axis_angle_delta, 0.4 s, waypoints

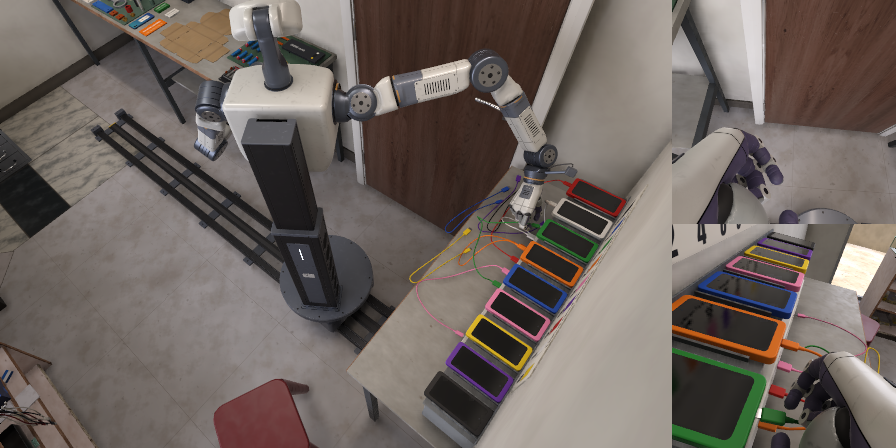R -88 -759 917, -26 -32 -91, -78 62 0, 12, tips 16 28 106, 17 66 107, 6 44 71, -10 41 61, -22 40 55. L 365 63 946, -51 -44 -74, -86 21 46, 14, tips 17 -26 106, 17 -67 108, 7 -43 74, -10 -40 66, -21 -39 60. Base. Camera -869 -352 2104, 53 15 -84, 12 -99 -10

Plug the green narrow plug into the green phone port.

right position: 0.5 0.8 0.0; rotation: 0.33 -0.32 0.89 5.6; gripper: 1.1; thumb: 0.1 0.1 0.0; index: 0.0 0.0 0.0; middle: 0.0 -0.1 0.3; ring: 0.0 0.0 0.4; little: 0.1 -0.1 0.4
left position: 0.0 0.0 0.0; gripper: 1.5; thumb: 0.0 0.1 0.1; index: 0.0 0.0 0.0; middle: 0.0 0.0 0.0; ring: 0.0 0.0 0.0; little: 0.1 0.0 -0.1
